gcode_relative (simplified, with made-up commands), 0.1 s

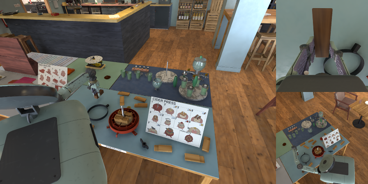R 773 -317 79, 0 -1 -100, -78 -63 1, 35. Base. Camera -397 -212 952, 71 -33 -62, -45 -89 -4

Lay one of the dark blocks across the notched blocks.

G91 G1 X-22.8 Y-3.1 Z8.2 A-0.3 B0.3 C0.4 S0.0
